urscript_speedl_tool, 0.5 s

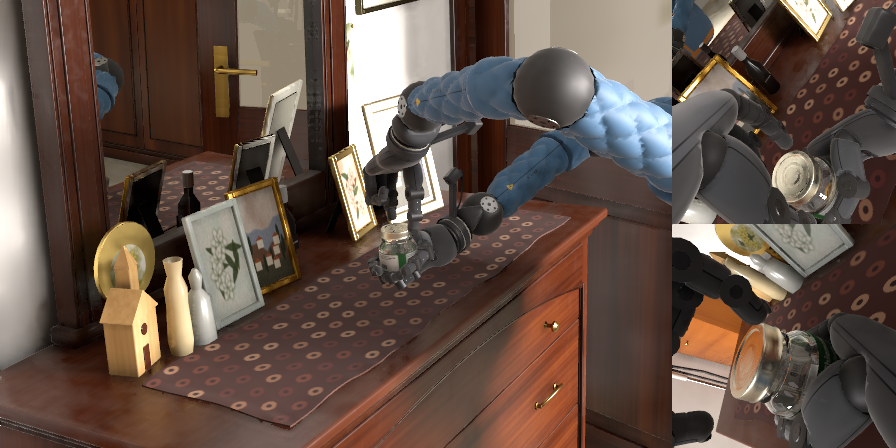R 62 584 1627, -27 4 -96, -88 40 26, 9, tips 10 35 118, 26 74 123, 6 47 117, -14 43 56. L 70 511 1657, 0 100 0, 49 0 -87, 39, tips 16 -8 124, 27 -85 125, 6 -44 75, -13 -40 66. Camera 688, -2 30 95, 100 5 0

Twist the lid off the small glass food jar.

speedl(in_tool([-0.001, 0.000, 0.000, 0.00, 0.00, 0.00]), a=5) # right
rq_move(255) # right
set_thumb([0.000, 0.000, 0.000]) # right
set_index([0.000, 0.000, 0.000]) # right
set_middle([0.000, 0.000, 0.000]) # right
set_ring([0.000, 0.000, 0.000]) # right
speedl(in_tool([-0.005, -0.017, 0.012, 0.01, 0.11, 0.00]), a=5) # left
rq_move(169) # left
set_thumb([0.001, -0.006, 0.000]) # left
set_index([-0.001, 0.011, 0.000]) # left
set_middle([0.000, 0.000, 0.000]) # left
set_ring([0.000, 0.000, 0.000]) # left
